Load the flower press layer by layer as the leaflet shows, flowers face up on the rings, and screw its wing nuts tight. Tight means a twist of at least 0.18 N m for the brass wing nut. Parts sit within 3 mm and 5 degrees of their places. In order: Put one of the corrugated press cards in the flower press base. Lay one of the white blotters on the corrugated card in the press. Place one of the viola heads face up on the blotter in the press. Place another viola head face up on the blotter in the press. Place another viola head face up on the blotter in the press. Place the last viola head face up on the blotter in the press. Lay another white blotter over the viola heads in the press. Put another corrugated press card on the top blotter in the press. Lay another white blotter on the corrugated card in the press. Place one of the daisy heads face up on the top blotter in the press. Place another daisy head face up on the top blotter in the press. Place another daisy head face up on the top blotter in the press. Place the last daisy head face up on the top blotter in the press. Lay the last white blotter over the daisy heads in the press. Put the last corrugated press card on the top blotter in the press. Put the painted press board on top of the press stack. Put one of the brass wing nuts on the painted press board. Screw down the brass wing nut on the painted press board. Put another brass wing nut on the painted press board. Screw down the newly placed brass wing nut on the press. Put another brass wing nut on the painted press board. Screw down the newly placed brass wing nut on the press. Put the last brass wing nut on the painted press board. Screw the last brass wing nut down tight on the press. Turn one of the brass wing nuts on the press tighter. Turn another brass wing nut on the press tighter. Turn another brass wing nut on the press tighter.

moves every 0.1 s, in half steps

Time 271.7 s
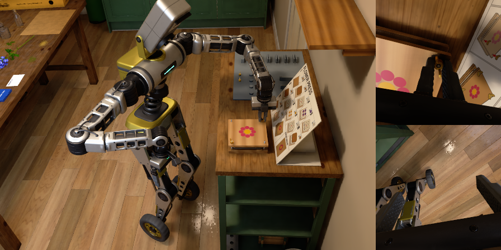C542 R454788492500600500445500416110e383725485 L567800579500600501600500495013e553735649

L500500500498526499500
L500500500499570502500
L500500500500602500500
L500500500500612500500
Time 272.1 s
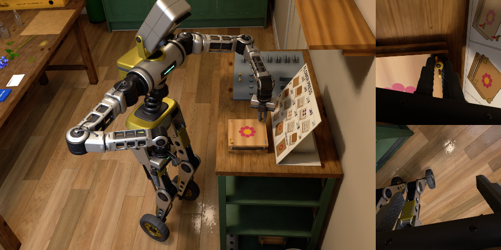C542 R454788492500600500445500416110e383725485 L567800579500600500592500462013e553735649

L501500498500612500500e501490498
L503500500500612500500
L503500500500614500500
L503500500500614500500
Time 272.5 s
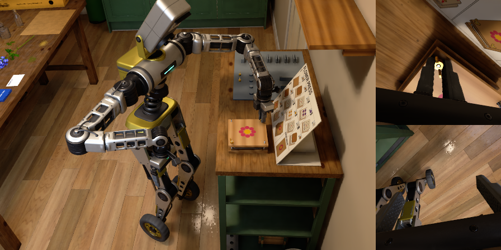C542 R454788492500600500445500416110e383725485 L566800580500600500523500403013e553734649

L501500498500614500500e501492498
L501500498500612500500
L501500498500612500500
L501500498500614500500
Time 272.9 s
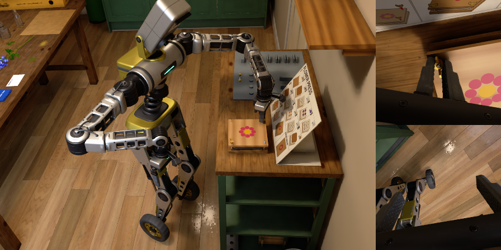C542 R454788492500600500445500416110e383725485 L567800580500600500451500413013e553733649

L503500497500614500500e501494496
L503500497500614500500
L501500496500614500500
L500500497500614500500e501494496
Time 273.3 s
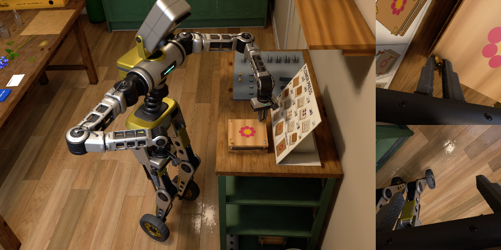C542 R454788492500600500445500416110e383725485 L567800580500600501401500489013e553733649

L500502497499612502500
L500502497499612502500
L500502497499614502500
L500502497500614500500e501494496
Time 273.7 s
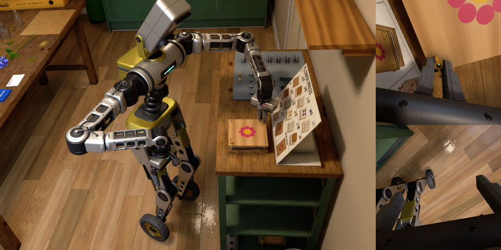C542 R454788492500600500445500416110e383725485 L567800580500600501419500559013e553732649

L500502497500614500500
L498502499499614502500
L498502499499614502500
L498502499500612500500e501494496
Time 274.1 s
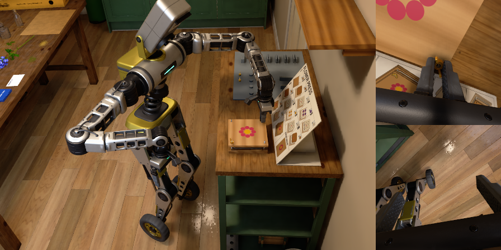C542 R454788492500600500445500416110e383725485 L567800580500600500502500600013e553731649

L498502499500612500500
L498502499500614500500
L498502499500614500500
L498502499500614500500e501494496
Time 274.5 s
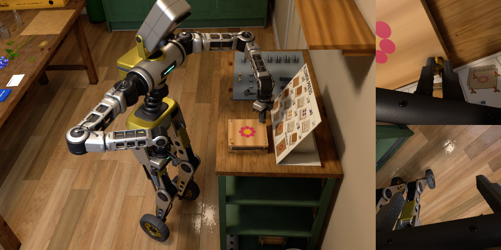C542 R454788492500600500445500416110e383725485 L567800579500600500576500565013e553731649

L499502502500588500500
L499502502500542500500
L500502500502512501500
hold
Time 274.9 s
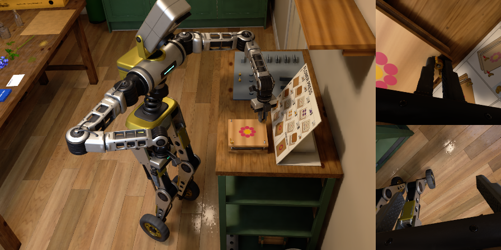C542 R454788492500600500445500416110e383725485 L567800579500600500595500530013e553730648

hold
hold
L500502500500498500527
hold
hold
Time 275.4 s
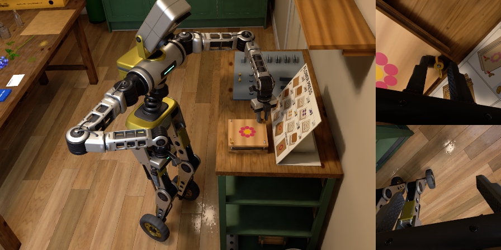C542 R454788492500600500445500416110e383725485 L567800579500600500595500530030e553730648

hold
L500498500
hold
L500500500500476500500
L500500500500430500500
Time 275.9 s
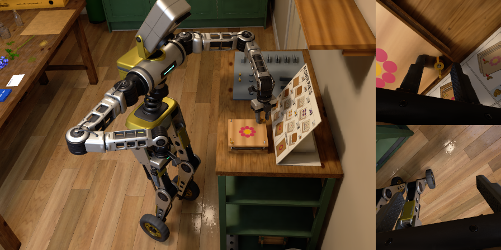C542 R454788492500600500445500416110e383725485 L567800579500600500590500543040e553730648

L502500501500398500500
L502500501500388500500e500500500
L500500500500386500500
L498500499500386500500
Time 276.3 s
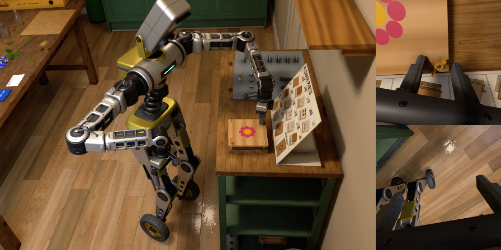C542 R454788492500600500445500416110e383725485 L567800579500600500528500596040e553731649

L500500500500388500500
L500500500500388500500e500498503
L500500500500386500500
L500500500500386500500
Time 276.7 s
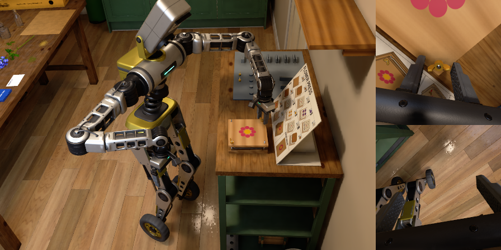C542 R454788492500600500445500416110e383725485 L567800579500600500447500585040e553731649

L500500500500388500500
L500500500500388500500e500500500
L500500500500386500500
L498500499500386500500
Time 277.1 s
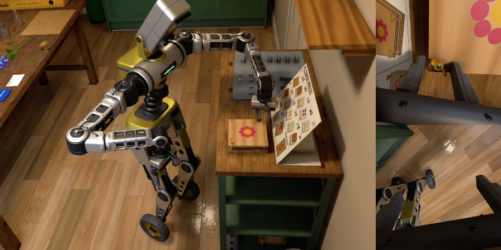C542 R454788492500600500445500416110e383725485 L567800579500600500401500516040e553732649

L498500499502388501500
L500500500500388500500e500500500
L502500501500386500500
L502500501500386500500
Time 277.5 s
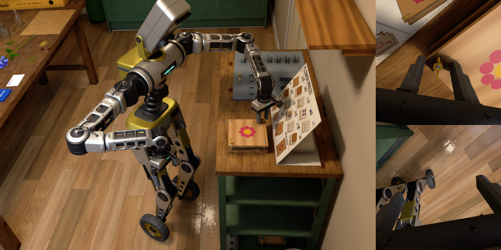C542 R454788492500600500445500416110e383725485 L567800579500600500422500437040e553733649

L500500500500388500500e500502500
L498500499500388500500
L498500499500386500500
L500500500500386500500e500500500
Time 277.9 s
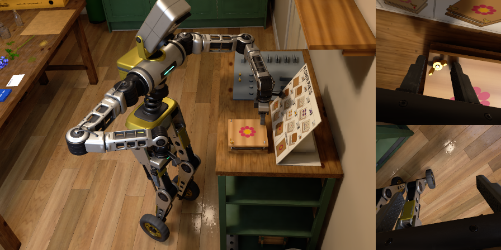C542 R454788492500600500445500416110e383725485 L567801579500600500496500400040e553734649

L500500500500388500500
L500500500500388500500
L500502500500386500500
L502500501500386500500
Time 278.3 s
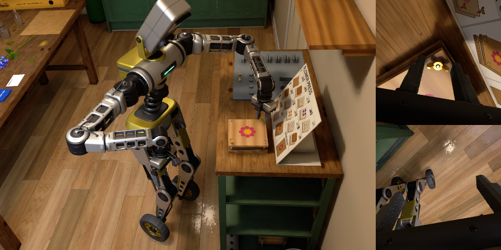C542 R454788492500600500445500416110e383725485 L567800579500600500564500423040e553735649

L500500500500388500500e499500504
L500500500500388500500
L500500500500412500500
L500500500500456500500
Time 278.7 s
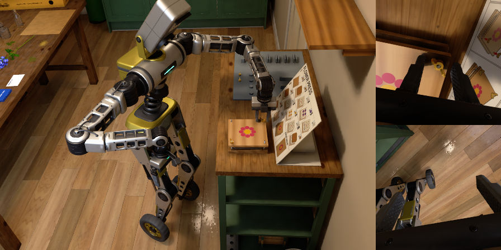C542 R454788492500600500445500416110e383725485 L567801579499600500599501490040e553736649

hold
hold
L500500500
L500500500500500500460
hold
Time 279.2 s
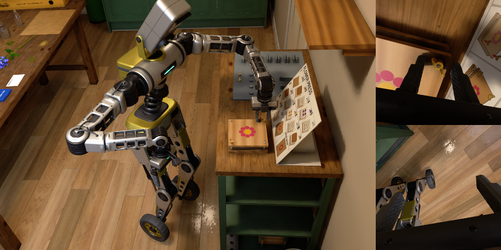C542 R454788492500600500445500416110e383725485 L567800579500600500600500495029e553736649

hold
hold
L500500500500526500500
L500500500500570500500
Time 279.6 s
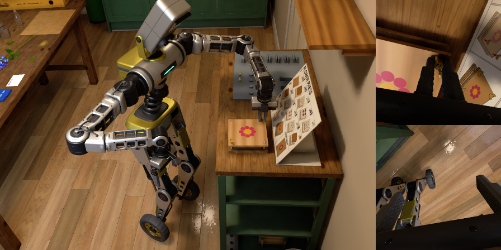C542 R454788492500600500445500416110e383725485 L567800579500600500599500488013e553736649

L500500500500602500500e501492498
L500500500500612500500
L500500500500614500500
L501500498500614500500e501492498
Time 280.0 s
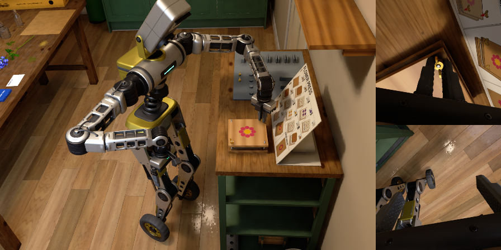C542 R454788492500600500445500416110e383725485 L567800580500600500561500420013e553735649

L501500498500612500500
L501500498500612500500
L501500498500614500500
L501500498500614500500e500492503
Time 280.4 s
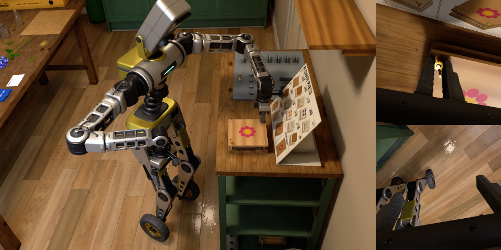C542 R454788492500600500445500416110e383725485 L567800580500600501481501402013e553734649

L501500498499614502500
L501500498499612502500
L501500498500612500500e501494496
L501502496498614499500
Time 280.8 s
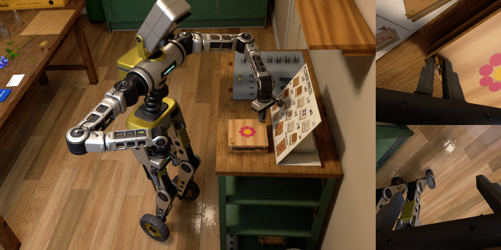C542 R454788492500600500445500416110e383725485 L567800580500600501414500449013e553733649

L501502496500614500500
L500502497499614502500
L500502497499614502500e501492498
L500502497499614502500
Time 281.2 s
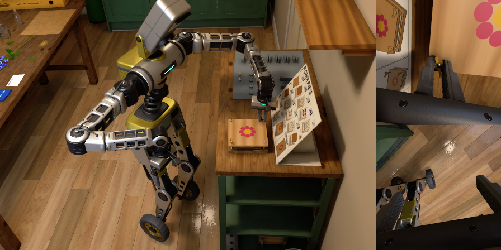C542 R454788492500600500445500416110e383725485 L567800580500600501405500531013e553732649

L498502496500612500500
L498502496500612500500
L498502496499614502500
L497502497499614502500e500494503
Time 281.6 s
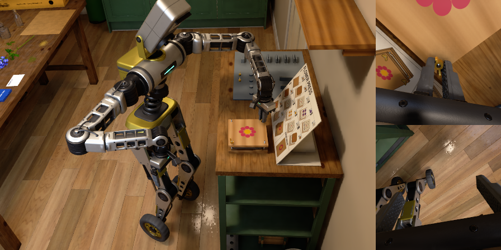C542 R454788492500600500445500416110e383725485 L567801580500600501460500592013e553732649

L497502497499614502500
L497502497499614502500
L497502497499614502500
L498502499500614500500e500496500
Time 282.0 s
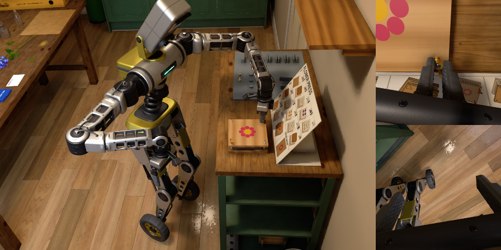C542 R454788492500600500445500416110e383725485 L567801580500600500542500591013e553731649

L497502500502614501500
L497502500502612501500
L497502500500588500500
L497502500500544500500e501494496
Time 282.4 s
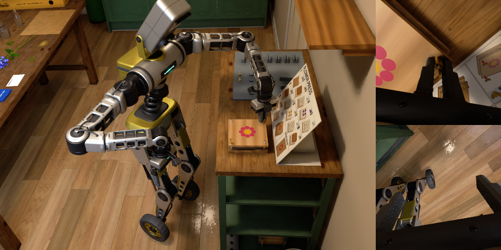C542 R454788492500600500445500416110e383725485 L567801579500600500593500536013e553731649

hold
hold
hold
L499502502502500501527
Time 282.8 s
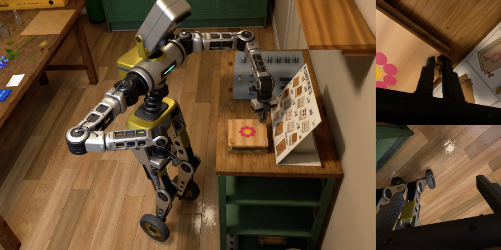C542 R454788492500600500445500416110e383725485 L567801579500600500595500531013e553730649

hold
L500500500
hold
hold
hold
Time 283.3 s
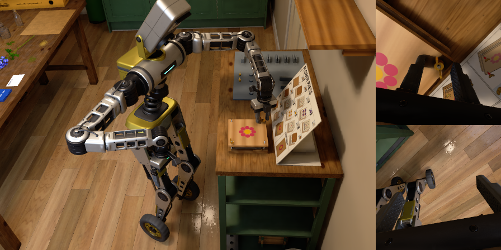C542 R454788492500600500445500416110e383725485 L567801579500600501595500531040e553730648

L499472504500496500500
L498448514500490500500
L493458549498468499500
L490484583500446500500
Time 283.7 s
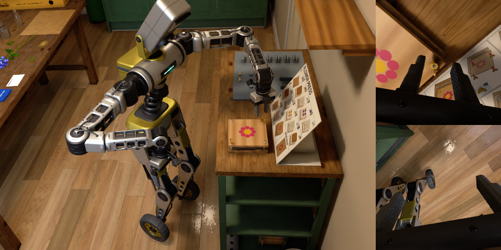C542 R454788491500600500445500416110e383725485 L566793587500600500589500546040e553727654

L488500600500436500500
L486506603500434500500
L484508602500432500500
L487508602502432501500
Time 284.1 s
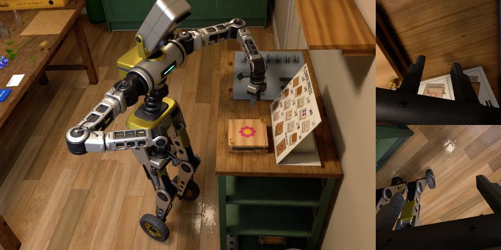C542 R454788492500600500445500416110e383725485 L563794609501600500555500583040e546727676

L487510602500432503500
L486510603500434500500
L486508603500434500500
L486508601502434501500
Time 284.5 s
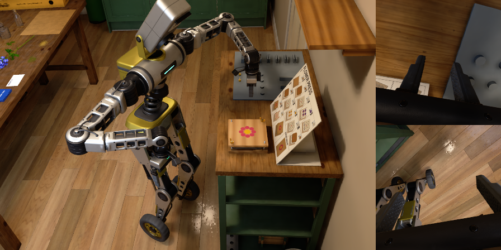C542 R454788492500600500445500416110e383725485 L559796631500600499508501600040e533726694

L487508602502432501500
L487508602502432501500
L487508602500434500500e420494558
L484508602500434500500e416498549
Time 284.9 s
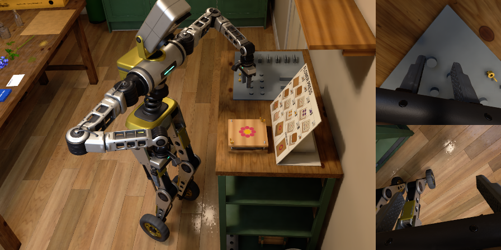C542 R454788492500600500445500416110e383725485 L556798653500600500458500591040e517724708

L484508602500434500500e417496542
L487506602500434500500e423494532
L487510602502434501500e430494524
L487514596502436501500e438498518
